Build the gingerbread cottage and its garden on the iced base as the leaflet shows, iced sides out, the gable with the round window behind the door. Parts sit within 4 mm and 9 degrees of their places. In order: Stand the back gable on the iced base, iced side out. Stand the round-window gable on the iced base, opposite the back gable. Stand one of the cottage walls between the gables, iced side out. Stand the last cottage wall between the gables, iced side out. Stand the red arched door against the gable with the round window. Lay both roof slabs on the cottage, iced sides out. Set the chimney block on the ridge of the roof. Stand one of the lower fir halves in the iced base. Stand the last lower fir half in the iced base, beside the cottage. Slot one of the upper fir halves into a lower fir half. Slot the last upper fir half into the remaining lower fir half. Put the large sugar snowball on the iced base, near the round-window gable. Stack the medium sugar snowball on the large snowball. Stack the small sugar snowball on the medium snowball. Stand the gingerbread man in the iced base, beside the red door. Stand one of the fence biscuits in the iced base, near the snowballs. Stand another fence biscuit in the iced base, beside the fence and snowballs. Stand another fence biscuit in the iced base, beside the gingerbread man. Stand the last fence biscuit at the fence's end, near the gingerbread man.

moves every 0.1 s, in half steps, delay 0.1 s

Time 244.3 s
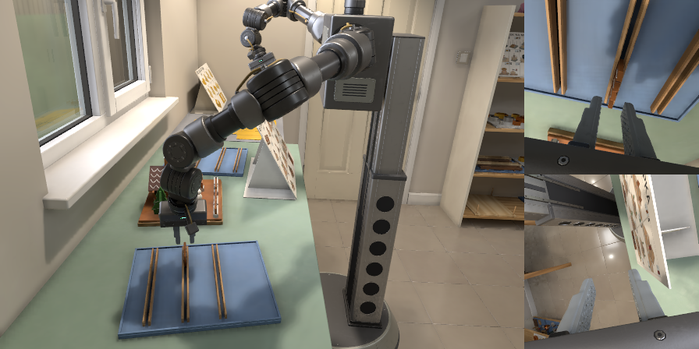C522 R516569675546584472413549504040e525487737 L456636477494594534402500483024e510532455

hold
hold
L500520502
L500538504
L502544504
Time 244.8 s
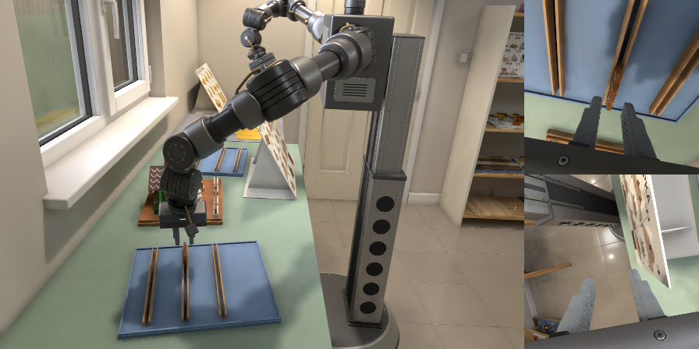C522 R516569675546584472413549504040e525487737 L455637477494594533402500482024e510532455

L500532500
L500518500
hold
hold
L502500500500500500476
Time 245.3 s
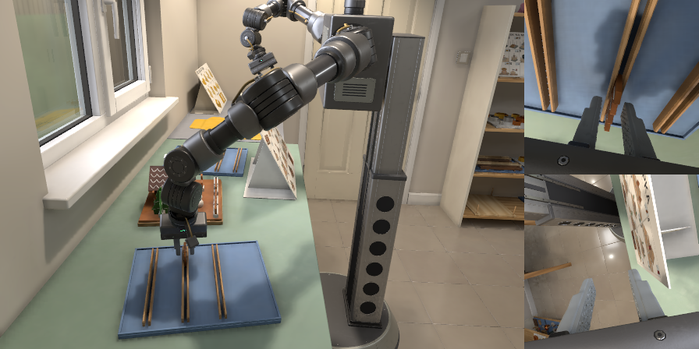C522 R516569675546584472413549504040e525487737 L455644478494594534402500483024e508537457

L500500500
hold
hold
hold
hold
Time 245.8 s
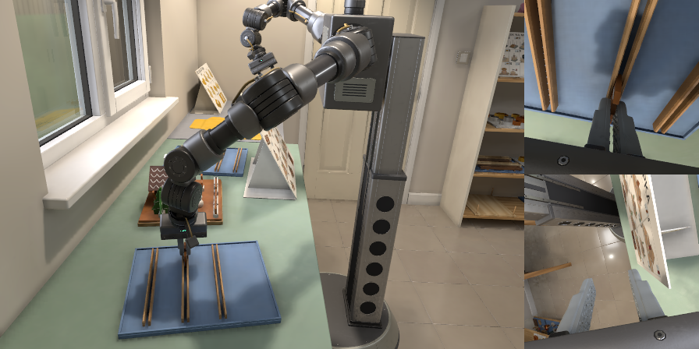C522 R516569675546584472413549504040e525487737 L455644478494594534402500483006e508537457

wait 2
L500474500e502478492
L502448504
L504426526
L505420556
L504428584
